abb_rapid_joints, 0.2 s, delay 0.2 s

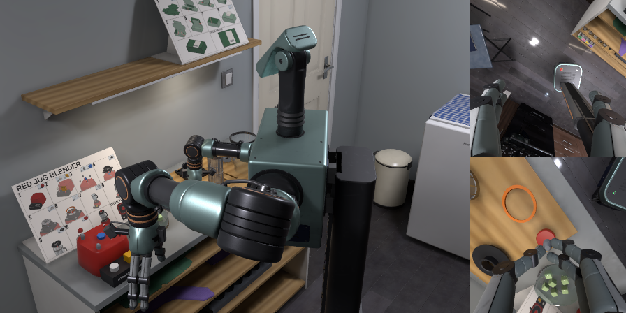R joints 4 46 85 41 -85 -116, 454 -531 102, 9 -9 -99, -37 92 -12, 3, tips 0 -12 145, 12 12 147, -12 6 145. L joints 13 121 139 -59 76 -48, 314 326 445, 0 0 -100, 0 -100 0, 126, tips 0 75 145, 12 -74 147, -12 -74 147. Torso joints 882. Base. Camera -14 1101 1158, 16 -87 -46, -98 -17 -2
T_ROB_R: MoveAbsJ [4.4,46.0,85.0,40.9,-85.2,-115.7], vmax, fine, tool0;
T_ROB_R: g_MoveTo 3.4;
T_ROB_R: Set_thumb [0.0,-11.8,145.4];
T_ROB_R: Set_index [11.5,11.9,146.9];
T_ROB_R: Set_middle [-11.5,5.5,145.5];
T_ROB_L: MoveAbsJ [12.6,121.1,138.8,-59.4,76.5,-48.4], vmax, fine, tool0;
T_ROB_L: g_MoveTo 126.1;
T_ROB_L: Set_thumb [0.0,75.1,145.4];
T_ROB_L: Set_index [11.5,-74.1,146.5];
T_ROB_L: Set_middle [-11.5,-74.1,146.5];
Set_torso [882.0];
Set_base [0.0,0.0,0.0];

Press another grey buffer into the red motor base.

T_ROB_R: MoveAbsJ [14.5,33.2,83.9,28.7,-95.0,-121.7], vmax, fine, tool0;
T_ROB_R: g_MoveTo 0.0;
T_ROB_R: Set_thumb [0.0,-8.3,144.2];
T_ROB_R: Set_index [11.5,7.0,145.1];
T_ROB_R: Set_middle [-11.5,6.0,145.7];
T_ROB_L: MoveAbsJ [12.7,120.9,138.8,-59.4,76.6,-48.4], vmax, fine, tool0;
